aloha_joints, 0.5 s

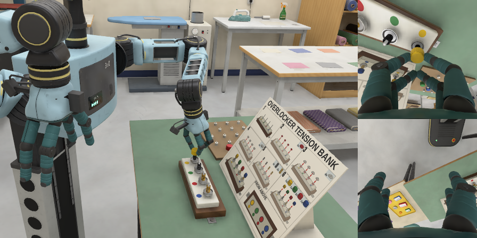R joints 47 128 -18 123 -49 102 106, 260 -398 348, 0 0 -100, 0 100 0, 112, tips 19 -66 131, 19 66 131, -19 66 131, -19 -66 131. L joints 92 38 -100 121 -104 91 -136, 406 127 101, 17 19 -97, -76 65 -1, 19, tips 18 17 130, 19 -18 131, -19 -7 127, -19 5 127. Torso joints 730. Base. Camera 578 -807 660, -23 87 -44, 96 28 5
[1.607, 0.658, -1.749, 2.113, -1.820, 1.593, -2.381, 0.17, 0.018, 0.017, 0.130, 0.019, -0.018, 0.131, -0.019, -0.007, 0.127, -0.019, 0.005, 0.127, 0.821, 2.234, -0.321, 2.152, -0.857, 1.781, 1.850, 1.00, 0.019, -0.066, 0.131, 0.019, 0.066, 0.131, -0.019, 0.066, 0.131, -0.019, -0.066, 0.131, 0.730, 0.000, 0.000, 0.000]

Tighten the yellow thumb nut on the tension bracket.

[1.649, 0.726, -1.791, 2.185, -1.878, 1.455, -2.896, 0.26, 0.019, 0.023, 0.131, 0.019, -0.024, 0.131, -0.019, -0.013, 0.127, -0.019, 0.011, 0.128, 0.820, 2.235, -0.319, 2.151, -0.856, 1.782, 1.850, 1.00, 0.019, -0.066, 0.131, 0.019, 0.066, 0.131, -0.019, 0.066, 0.131, -0.019, -0.066, 0.131, 0.729, 0.000, 0.000, 0.000]
